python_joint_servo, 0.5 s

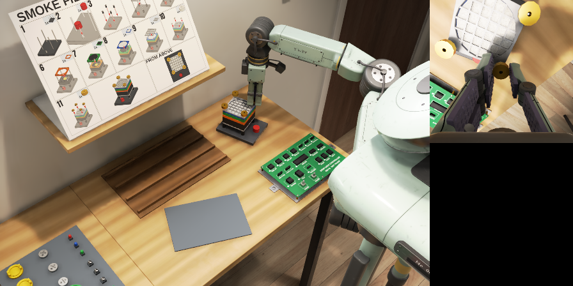R joints 62 113 -87 87 -67 94 163, 746 -139 123, 0 0 -100, 70 -72 0, 20. Torso joints 569. Base. Camera -129 732 1164, 54 -44 -71, -62 -78 1
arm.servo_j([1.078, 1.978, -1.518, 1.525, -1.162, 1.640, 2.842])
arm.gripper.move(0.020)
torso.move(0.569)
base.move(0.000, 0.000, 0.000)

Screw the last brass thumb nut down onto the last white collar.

arm.servo_j([1.075, 1.914, -1.451, 1.532, -1.232, 1.692, 2.107])
arm.gripper.move(0.035)
